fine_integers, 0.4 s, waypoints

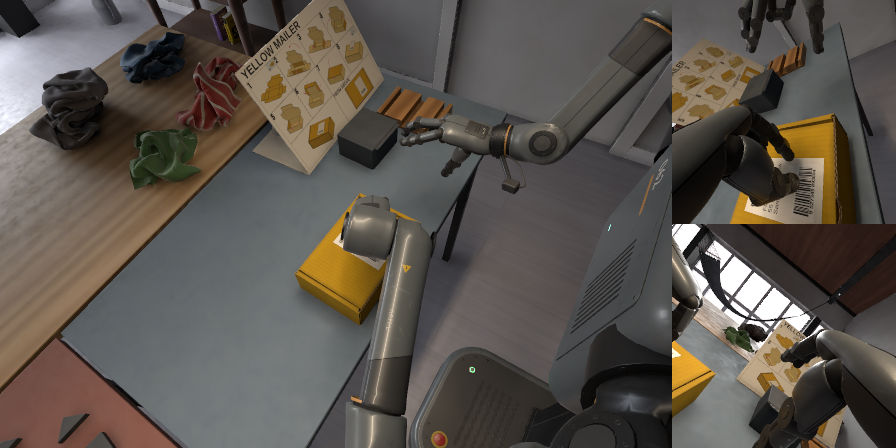R 442 -239 164, 61 7 -79, 78 10 61, 96, tips 17 -13 122, 29 101 125, 6 107 125, -13 41 66. L 449 -53 101, 2 -3 -100, -51 86 -3, 5, tips 17 -31 123, 25 -62 125, 6 -44 75, -13 -40 67. Base. Camera 230 311 794, 37 -41 -83, -83 -55 -10
44242,-23898,16446,17398,19634,6722,9600,1669,-1277,12190,2858,10136,12498,560,10698,12490,-1314,4056,6625,44936,-5313,10144,-8340,30137,-492,548,1714,-3102,12329,2489,-6226,12458,560,-4374,7482,-1310,-4014,6669,0,0,0

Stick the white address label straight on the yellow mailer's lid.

44282,-23906,16426,17400,19637,6719,9600,1700,-1225,12153,2951,10575,12323,560,10720,12486,-1337,4088,6607,45410,-5332,8512,-8333,30130,-502,617,1719,-3068,12337,2423,-6262,12440,560,-4375,7508,-1311,-4010,6673,-2,-3,-2
